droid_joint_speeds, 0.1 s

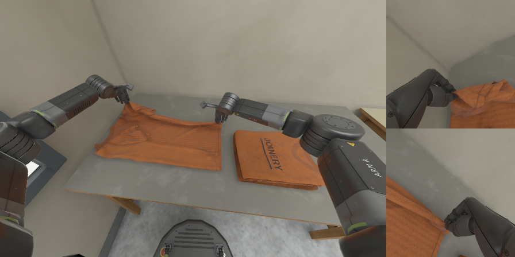R joints 83 25 -93 75 -130 62 -114, 636 -116 70, 0 0 -100, 100 -7 0, 0, tips 15 39 125, 22 49 125, 4 50 125, -12 47 122, -27 49 109. L joints 83 49 -80 67 53 -49 42, 690 397 152, 20 4 -98, -96 -21 -21, 0, tips 17 -42 125, 21 -54 127, 6 -49 127, -13 -47 122, -28 -49 109. Torso joints 286. Base. Head 2 44. Camera 98 4 576, 68 2 -73, 4 -100 0

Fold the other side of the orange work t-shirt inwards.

[0.00, 0.04, -0.01, 0.13, -0.04, 0.05, 0.08, 1.00, 0.000, 0.000, 0.000, 0.000, 0.000, 0.000, 0.000, 0.000, 0.000, 0.000, 0.000, 0.000, 0.000, 0.000, 0.000, 0.03, 0.21, -0.08, 0.29, 0.16, -0.07, -0.08, 1.00, 0.000, 0.000, 0.000, 0.000, 0.000, 0.000, 0.000, 0.000, 0.000, 0.000, 0.000, 0.000, 0.000, 0.000, 0.000, 0.000, 0.000, 0.000, 0.00, 0.00, 0.00]
